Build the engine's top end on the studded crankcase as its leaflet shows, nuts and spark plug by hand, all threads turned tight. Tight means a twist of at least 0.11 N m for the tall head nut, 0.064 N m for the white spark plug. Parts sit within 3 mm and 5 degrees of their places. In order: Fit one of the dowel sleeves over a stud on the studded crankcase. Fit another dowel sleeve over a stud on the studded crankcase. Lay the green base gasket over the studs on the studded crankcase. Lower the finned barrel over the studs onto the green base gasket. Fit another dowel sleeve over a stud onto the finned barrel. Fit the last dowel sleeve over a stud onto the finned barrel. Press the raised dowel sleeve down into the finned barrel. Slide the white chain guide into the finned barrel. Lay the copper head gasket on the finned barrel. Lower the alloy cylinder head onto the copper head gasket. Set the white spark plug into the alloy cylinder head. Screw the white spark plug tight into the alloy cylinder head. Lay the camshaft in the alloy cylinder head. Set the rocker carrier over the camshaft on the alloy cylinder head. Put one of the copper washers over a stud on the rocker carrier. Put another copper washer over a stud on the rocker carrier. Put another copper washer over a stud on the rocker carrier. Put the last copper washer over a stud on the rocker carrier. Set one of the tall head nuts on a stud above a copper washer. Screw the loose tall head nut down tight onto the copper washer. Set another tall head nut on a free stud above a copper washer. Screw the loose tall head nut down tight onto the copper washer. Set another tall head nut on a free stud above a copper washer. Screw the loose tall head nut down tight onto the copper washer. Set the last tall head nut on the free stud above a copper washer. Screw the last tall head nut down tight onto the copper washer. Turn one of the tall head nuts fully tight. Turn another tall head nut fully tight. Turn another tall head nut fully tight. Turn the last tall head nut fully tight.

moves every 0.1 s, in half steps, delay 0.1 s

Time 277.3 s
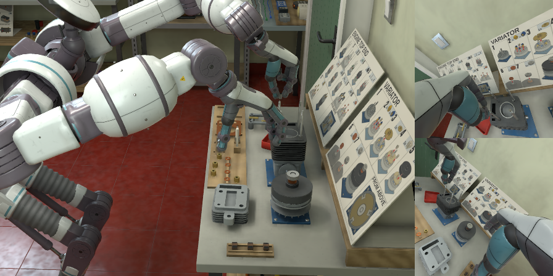C529 R525649519499600500596501529111t521492653i530624655m506624655e399627471 L554656601499600499407499462000t521454653i524428655m509445579e490606700

L500502500
L498504498
L498506498502500500500e498494498
L498508498
L500508498
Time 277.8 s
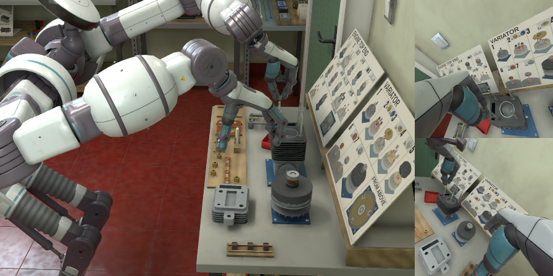C529 R525649519499600500596501529111t521492653i530624655m506624655e399626471 L554657600499600500407499462000t521454653i524428655m509445579e489606699

L500510500
L500510500
L500510500
L500510500
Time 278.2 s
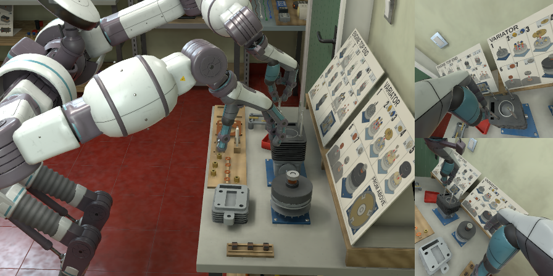C529 R525649519499600500596501529111t521492653i530624655m506624655e399626471 L554659600499600500407499462000t521454653i524428655m509445579e490606699

L500510500
L500508500
hold
hold
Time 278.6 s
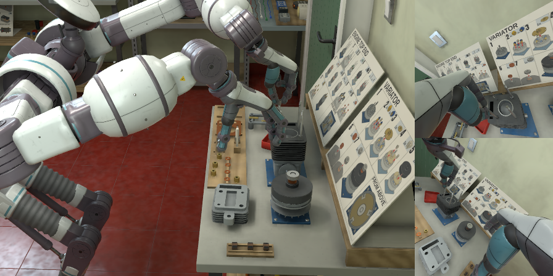C529 R525649519499600500596501529111t521492653i530624655m506624655e399626471 L554661600499600500407499462000t521454653i524428655m509445579e490607700

hold
L499512504489500494500
L499526506475500489500t501494499i501507498m500500499
L498534511469500488500e503534567
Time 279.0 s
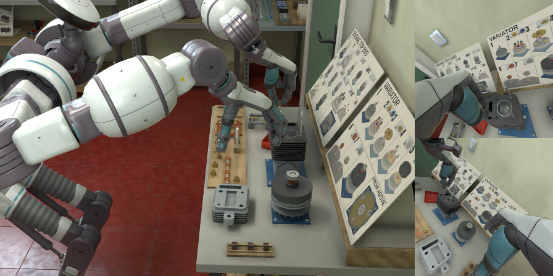C529 R525649518499600500596500529111t521492653i530624655m506624655e399626471 L554663600502600494407500462000t521454653i524428655m509445579e490608702

L498534509469500488500e501532563
L497540507476500491500
L499546504482500493500
L500548502487500495500
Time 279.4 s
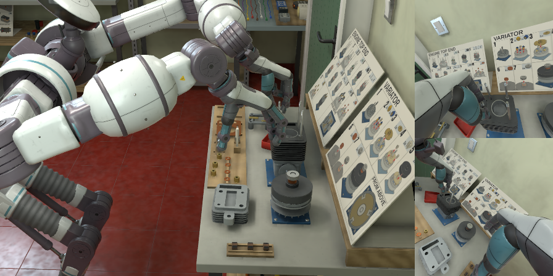C529 R525649519499600500596500529111t521492653i530624655m506624655e399626471 L554670601510596475407500462000t522455653i524429655m509445578e491616715

L500544502
L500536500502500502500e504514499
L502528498507500505500e503498485
L502516498507500503500e502498489
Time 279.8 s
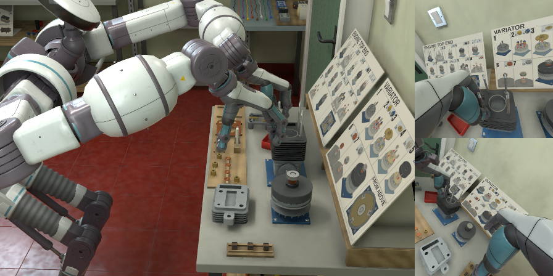C529 R525649519499600500596501529111t521492653i530624655m506624655e399626471 L554680601510596473407499462000t522455653i524429655m509445578e492622717

hold
hold
hold
hold
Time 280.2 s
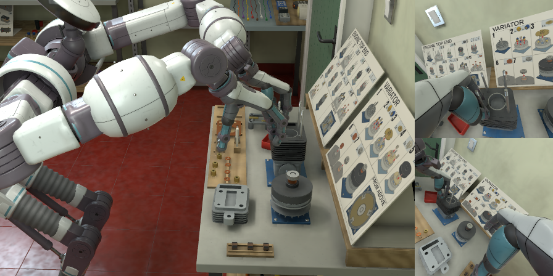C529 R525649519499600500596501529111t521492653i530624655m506624655e399627471 L554680601510596474407500462000t521455653i524429655m509445578e492622716

hold
Lt500496499i500503499
Lt501500500i500501500
Lt500501500i500499500
L500500500
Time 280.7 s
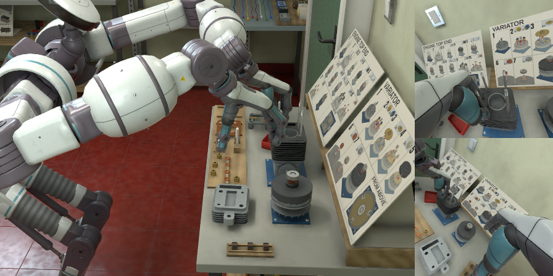C529 R525649519499600500596501529111t521492653i530624655m506624655e399627471 L554680601510596474407500462000t521456654i524428655m509445578e492622716

Lt500501500i500499500
Lt500501500i500498500
Lt500505500i499495500m500500501
Lt500505500i499495500m500500502
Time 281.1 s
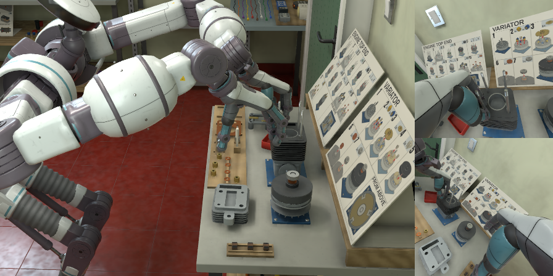C529 R525649519499600500596501529111t521492653i530624655m506624655e399627471 L554680601510596474407500462002t521458654i524426655m509445578e492622716

Lm500501509
Lm500501506
Lm500503506
Lm500502505
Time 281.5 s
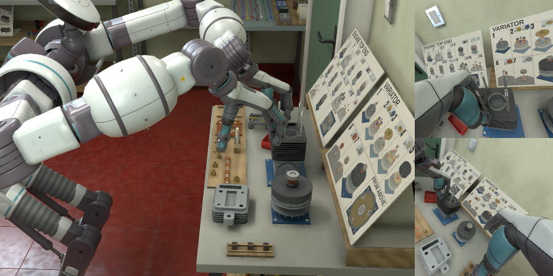C529 R525649519499600500596501529111t521492653i530624655m506624655e399627471 L554680601510596474407500462008t521462654i523422655m509446586e492622716

hold
hold
L498490502m500499502
L497472507
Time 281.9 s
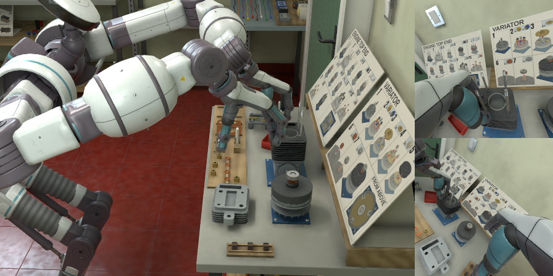C529 R525649519499600500596501529111t521492653i530624655m506624655e399627471 L554680601510596474407500462007t521462654i523422655m509448590e492622716

L493452516m500499502
L489440525m500499502e484466524
L486434531
L485432536m500499501
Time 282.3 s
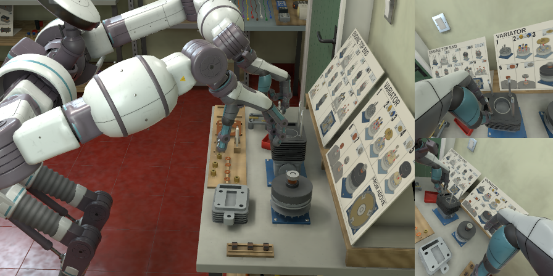C529 R525649519499600500596500529111t521492653i530624655m506624655e399626471 L552669605511596474407500462008t521462654i523422655m509447592e490617719

L484440534
L489448529e483476526
L494466520e487480517
hold
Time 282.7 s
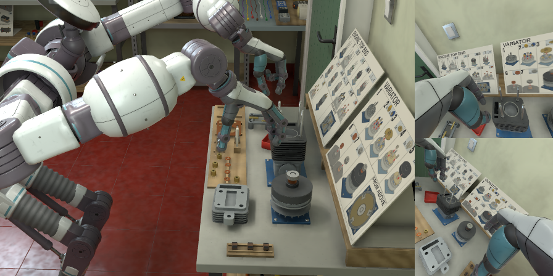C529 R525649519499600500596501529111t521492653i530624655m506624655e399627471 L549657612511596474407500462008t521462654i523422655m509446593e486612726

L498496500
hold
hold
Lt500502500i500497501m500500501
Lt500512502i500485503m499499513
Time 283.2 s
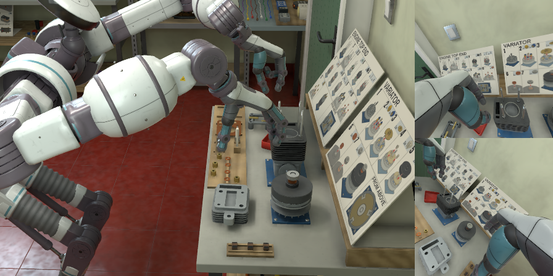C529 R525649519499600500596501529111t521492653i530624655m506624655e399626471 L549656612510596474407500462008t521462654i523422655m509446593e486610727

Lt500530502i502468502m498488537
Lt501539500i504457498m497453555
Lt501537497i506468497m498429545
Lt500525496i505481496m499438521
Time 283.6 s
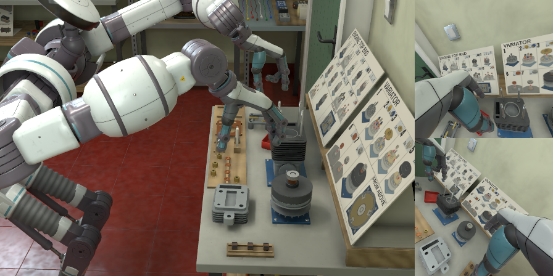C529 R525649519499600500596501529111t521492653i530624655m506624655e399626471 L549656612510596474407500462075t521496656i526382656m506419644e486610727

Li503493498m500470503
Lm500489499
hold
L508500490504506501500t500496501i500502500m500504500
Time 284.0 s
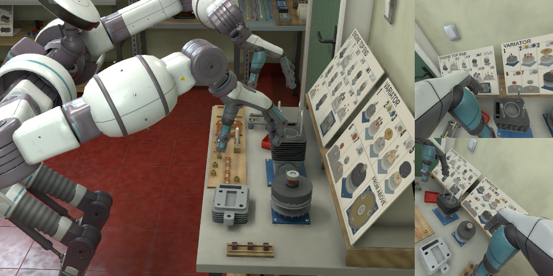C529 R525649519499600500596501529111t521492653i530624655m506624655e399626471 L549656612510596474407500462119t521514652i530373655m506372654e486610727

L521498471511518502500t500494502i500501500m500502500
L530498457517526503500t500491502i500502500m500502500
L531498451519530504500t500497501i500497499m500502500
L531496451519530502500i500494498m500501500e511492443
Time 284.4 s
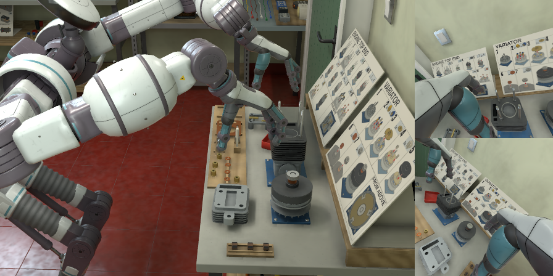C529 R525649519499600500596501529111t521492653i530624655m506624655e399626471 L553656607506598480404501473112t521508653i530379656m506373654e487610721

L531496451517530503500t500497501i500496499m500502500e508490441
L530494455517530503500t500500499i500496498
L528498458516528501500t500501499i500495498
L522500469512520500500t500499500i500498499m500502500
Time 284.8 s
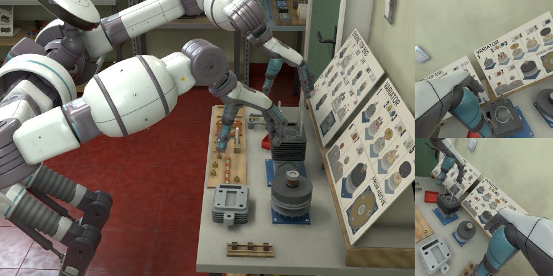C529 R525649519499600500596501529111t521492653i530624655m506624655e399627471 L559655597500600494400500496108t522505654i529378656m506375654e490609708

L509500486t500502499i500494498m500501500
L502498498t500501500i500497498
Li500499499
hold
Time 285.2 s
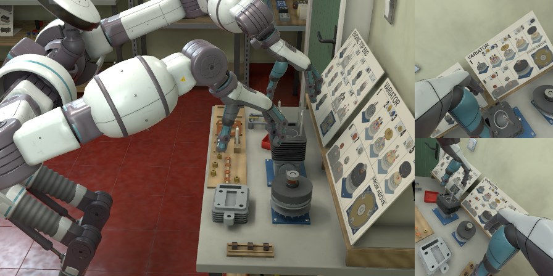C529 R525649518499600500596501529111t521492653i530624655m506624655e399627471 L562655593499600499400499505109t522507653i529380656m506376654e491609702

Li500498499
L500506500i501493497
L500526500
L500550500
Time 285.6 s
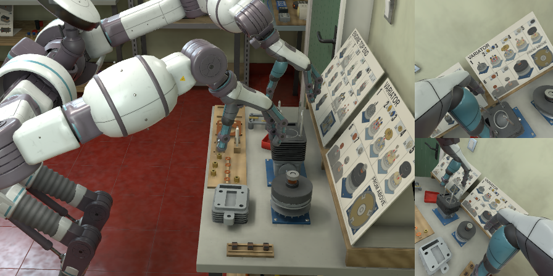C529 R525649518499600500596500529111t521492653i530624655m506624655e399627471 L562656594500600499400500505108t522508653i529383657m506376654e491610703

L502576500e511532504
L502594498500502502500i500498499e511538506
L500596498e513542503
L500588500500500500500i500498499e511540504
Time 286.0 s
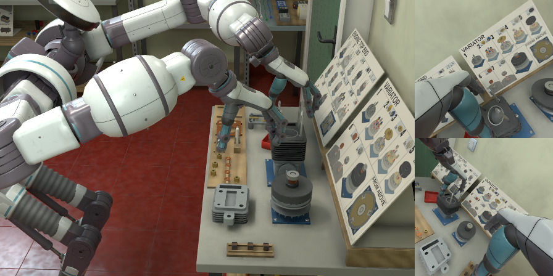C529 R525649519499600500596500529111t521492653i530624655m506624655e399627471 L562670593499600499400499505108t522508653i530383657m506376654e493616704

L500566498i500492497e508530500
L498548500e506524501
L498526500i500498499e502510502
Li500499499e502506500
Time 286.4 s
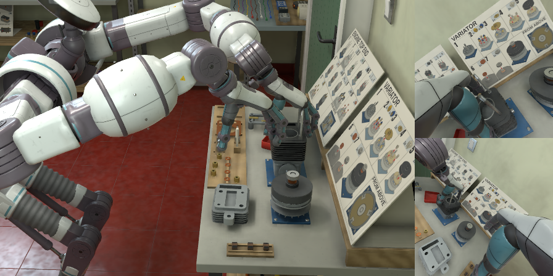C529 R525649519499600500596500529111t521492653i530624655m506624655e399626471 L562685593500600499400500505109t522508653i529381657m506377654e495623704

hold
Li500499499
hold
L500510500t500497500i501493498m500504500
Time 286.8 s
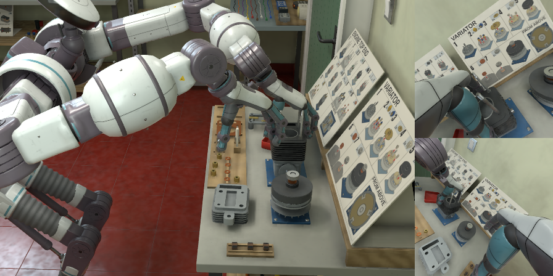C529 R525649519499600500596501529111t521492653i530624655m506624655e399626471 L562685593501600500400501505108t522508653i529382657m506377654e495623704

Lt500493500i501497498m500507500
Lt500491500i501501498m500510500
Lt500490499i500494498m500511500
Lt500489500i500492498m500511500
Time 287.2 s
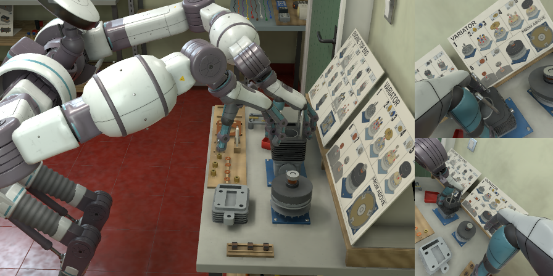C529 R525649518499600500596500529111t521492653i530624655m506624655e399626471 L561686593501600500400501505098t522501653i530382656m506384654e495623704

Lt499487500m500512500
Lt499485500m500512500
Lt499493501i500504501m500502500
Lt500485501i500510502m500505500
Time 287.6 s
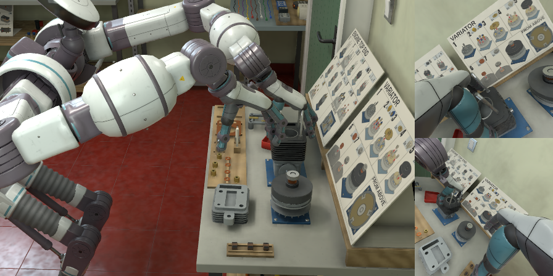C529 R525649518499600500596500529111t521492653i530624655m506624655e399626471 L561686592500600500400500506098t522498653i530373654m506386654e495623704

Lt500477501i499515503m500509500
Lt500475500i500513502
hold
hold
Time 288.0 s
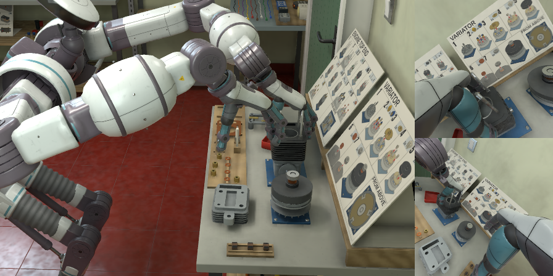C529 R525648518500600500596500529111t521492653i530624655m506624655e399626471 L561686592500600500400500506092t524496654i529383657m506385654e495623704

hold
L507508505
hold
L507508507t498476499
L506508509
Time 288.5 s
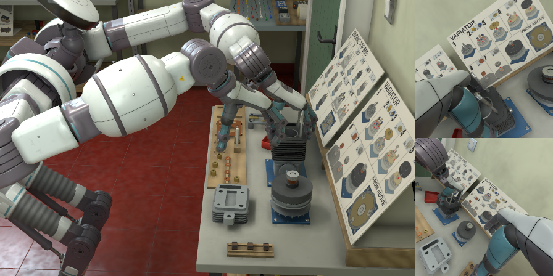C529 R525648518500600500596500529111t521492653i530624655m506624655e399626471 L561686592500600499400500505091t525496654i530384657m506385654e495623704

L504508509
R502502502
L503508505m499511500
L501506504
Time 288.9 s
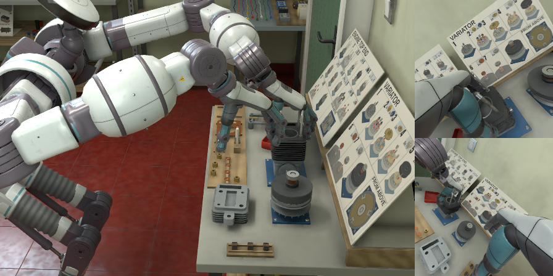C529 R525649518499600500596500529111t521492653i530624655m506624655e399626471 L561686592500600500400500506091t525495653i530383656m506384654e495623704

L503506504
L504506501
L507506503
L509506502
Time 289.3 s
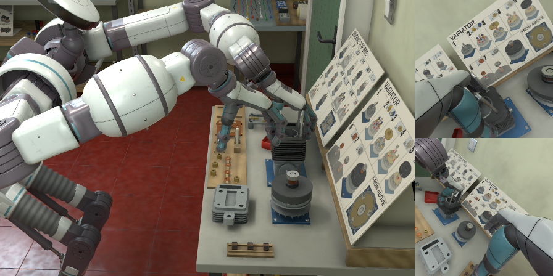C529 R525649519499600500596500529111t521492653i530624655m506624655e399626471 L561686592500600499400500506091t525495653i530383657m506384654e495623704

L509508504
L507508507
hold
L504506507
hold
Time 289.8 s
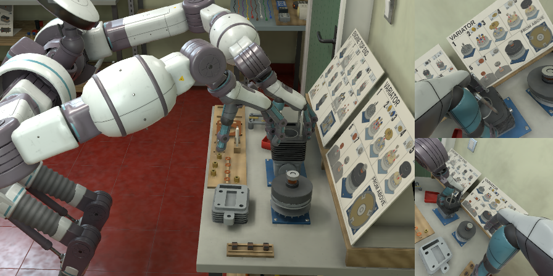C529 R525649518500600500596500529111t521492653i530624655m506624655e399626471 L561686592500600500400500506091t525495653i530384657m506385654e495623703

hold
hold
L504506509
hold
L502506508
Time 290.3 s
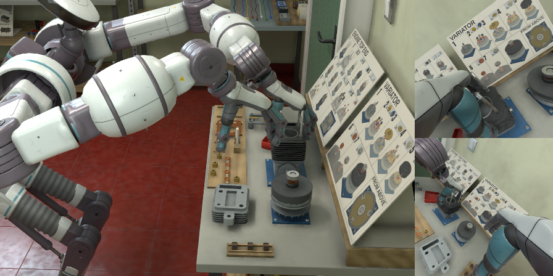C529 R525649518499600500596500529111t521492653i530624655m506624655e399626471 L561686593500600500400500506091t525495653i530383656m506384654e495623704

L501506506
L503506504
L504506501
L506506501
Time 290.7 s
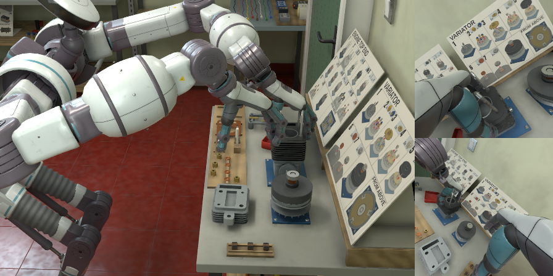C529 R525649519499600500596500529111t521492653i530624655m506624655e399626471 L561686592500600500400500506091t525494653i530383656m506384654e495623704

L508506500
L509506504
L510506508
L508506511
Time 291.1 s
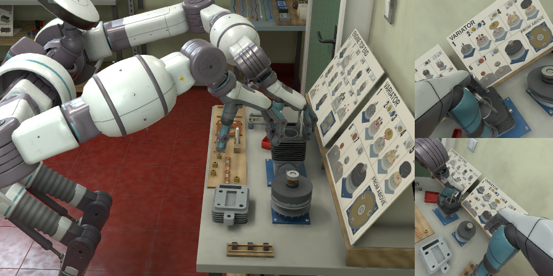C529 R525649519500600500596500529111t521492653i530624655m506624655e399626471 L561686592500600499400500506091t524496653i530384657m506385654e495624703

L506506511
L504506511
L502506510
L504506507
L505506503
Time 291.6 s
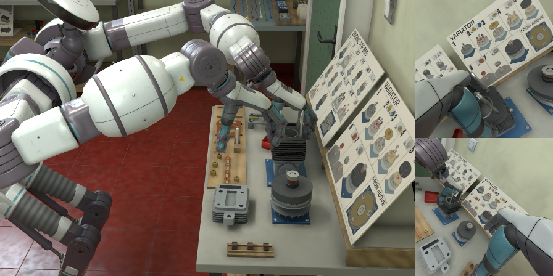C529 R525649518499600500596500529111t521492653i530624655m506624655e399626471 L561686593500600500400500506091t525495653i530384657m506384654e495624704

hold
hold
hold
L503506504
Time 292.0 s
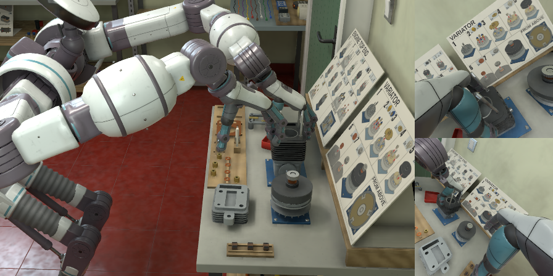C529 R525649519499600500596500529111t521492653i530624655m506624655e399626471 L561686592500600500400500506091t525495653i530383657m506384654e495624704

L500506502
L504506501e499494496
L508506500e500498498
L511506504e500504502
L512506508
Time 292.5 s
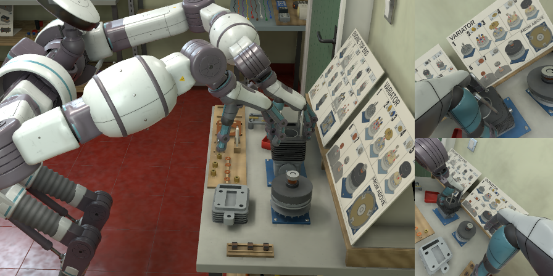C529 R525648519500600500596500529111t521492653i530624655m506624655e399626471 L561686592500600499400500505091t524496653i530384657m506385654e495623703

L508508511
L507506513
L505506513
L502506512
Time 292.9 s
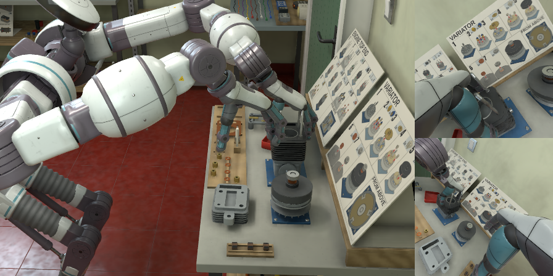C529 R525649518500600500596500529111t521492653i530624655m506624655e399627471 L561686592500600500400500506091t525496653i530385657m506386654e495623704

L500508508
L499508504
L500508502
L502508500
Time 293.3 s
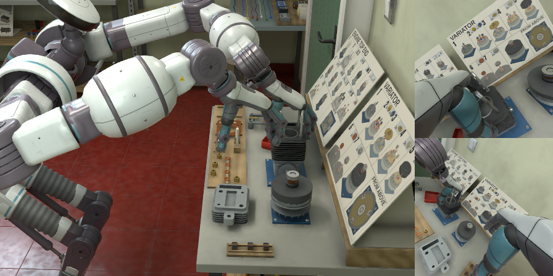C529 R525649518499600500596500529111t521492653i530624655m506624655e399627471 L560686593500600500400500506091t525494653i530383656m506383654e495623704

L504506501
L507506507
hold
hold
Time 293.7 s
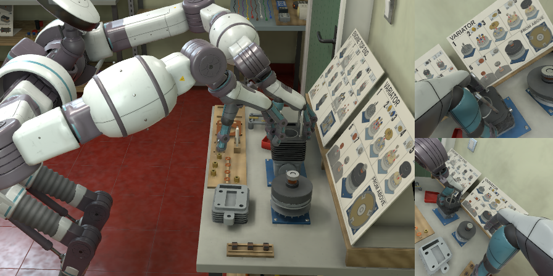C529 R525649519499600500596500529111t521492653i530624655m506624655e399627471 L561686592500600499400500506091t525495653i530383656m506384654e495623704

hold
L509508504
L513508503
L511508506
L509508513
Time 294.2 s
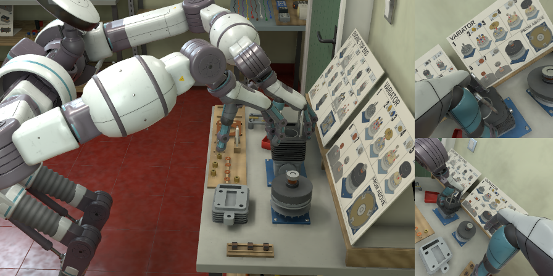C529 R524648519500600500596500529111t521492653i530624655m506624655e399627471 L561686592500600500400500506091t525497653i530385657m506386654e495624703

L505508513
L501508514
L498508511
L497508505
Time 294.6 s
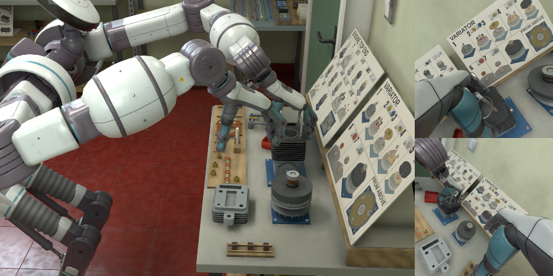C529 R525649518499600500596500529111t521492653i530624655m506624655e399627471 L561686593500600500400500506091t526495653i530383656m506384654e495623704

L500506500
L502506498
L505506497e499496496
L510506498e499496496
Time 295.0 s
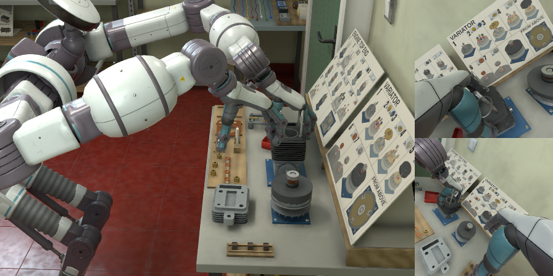C529 R525649519499600500596500529111t521492653i530624655m506624655e400627471 L560686592500600500400500506091t525494653i530382656m506383654e495624704

L513506502e502504498
L511506506
L506508509
L502508510
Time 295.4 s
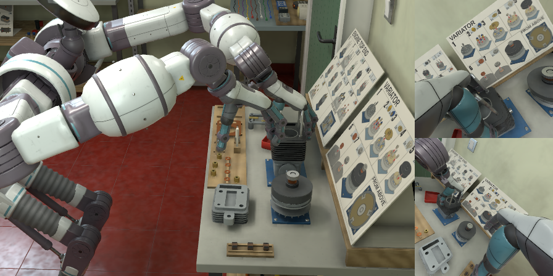C529 R524649519500600500596500529111t521492653i530624655m506624655e399626471 L561686592500600499400500506091t524497653i530385657m506386654e495623703

hold
hold
hold
L502502502500500500500
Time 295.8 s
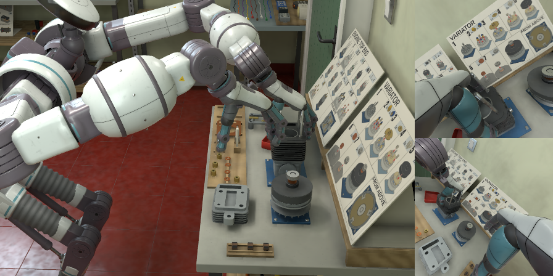C529 R525649518499600500596500529111t521492653i530624655m506624655e399626471 L561686592500600500400500506091t525496653i530384657m506385654e495623704

hold
hold
hold
Lm500511500
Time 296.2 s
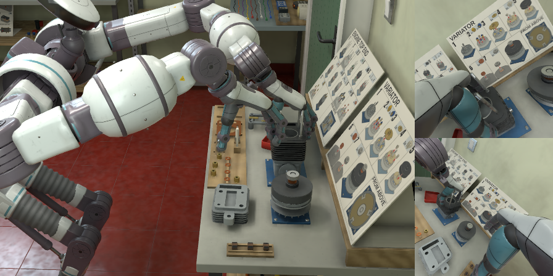C529 R525649519499600500596500529111t521492653i530624655m506624655e399626471 L561685592500600500400500506091t525495653i530383657m506384654e495623703

Lt498482500i500505500m500508500
Lt497496502i500499500m500501501
Lt497509501i500494499m500494501
Lt497512499i500494498m500493500
Lt498509499i500496499
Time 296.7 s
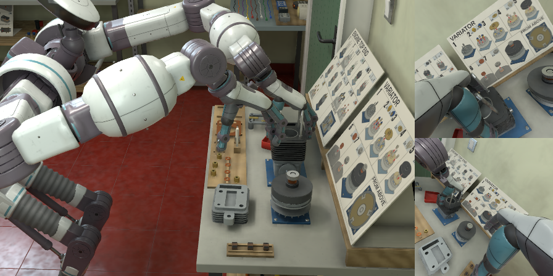C529 R525649519499600500596500529111t521492653i530624655m506624655e399626471 L561685592500600500400500506098t523499654i530380656m506381655e495623704

hold
L503488504m500499500
L503468505
L503442505498498502500
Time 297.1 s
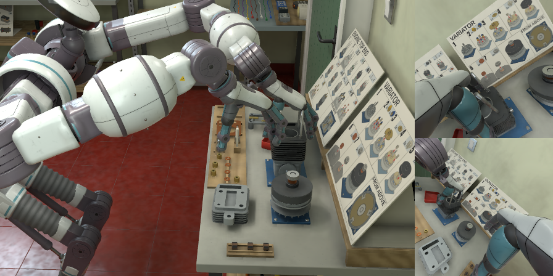C529 R525649519499600500596500529111t521492653i530624655m506624655e399626471 L561685593500600500400500506112t521508653i530376655m506377654e495623704

L501424504e489464504
L501412504e487456498
L500410502e487458497
L500422502500500500500e489466496
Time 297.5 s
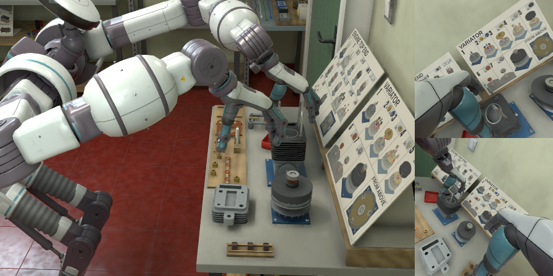C529 R525649519499600500596501529111t521492653i530624655m506624655e399626471 L562670594499600499400499505112t521508653i530376655m506376654e493616704

L502436502e491470494
L502460502e493478495
L500484500
hold
